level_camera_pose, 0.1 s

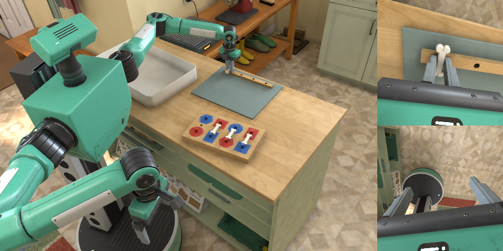R -162 748 457, 0 100 0, -39 0 -92, 110. L 123 1022 1536, 0 100 0, 77 0 -64, 15. Base. Camera 1882, -7 68 73, 99 10 0
R460687364500600500461500408110 L531756634500600500577500436015 B500500500

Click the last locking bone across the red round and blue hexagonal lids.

L531756634500600500577500436000
